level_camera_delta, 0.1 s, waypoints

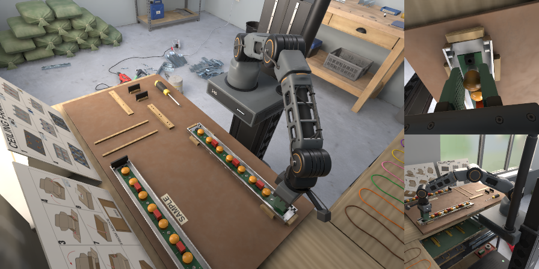R 300 617 354, 0 100 0, -77 0 -64, 24. Base. Camera 680, 6 71 70, 100 -9 0

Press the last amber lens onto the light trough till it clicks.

R501507499499499501476
